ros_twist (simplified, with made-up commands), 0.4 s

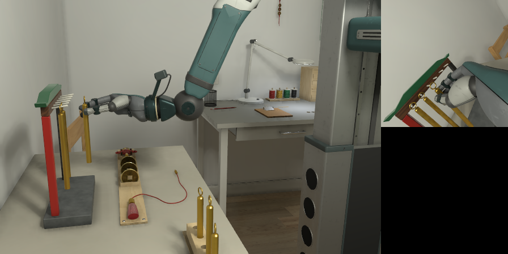R -74 -741 1035, 41 -91 -10, -91 -41 0, 7, tips 16 35 125, 21 58 126, 4 58 126. Base. Camera 817 -697 1217, -94 21 -25, 22 98 0

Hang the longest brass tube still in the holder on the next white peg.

twist: {linear: {x: -0.002, y: -0.073, z: -0.007}, angular: {x: -0.05, y: 0.08, z: 0.01}}
gripper: {position: 0.000}
thumb: {thumb_x: 0.000, thumb_y: 0.000, thumb_z: 0.000}
index: {index_x: 0.000, index_y: 0.000, index_z: 0.000}
middle: {middle_x: 0.000, middle_y: 0.000, middle_z: 0.000}
cmd_vel: {linear: {x: 0.000, y: 0.000}, angular: {z: 0.000}}
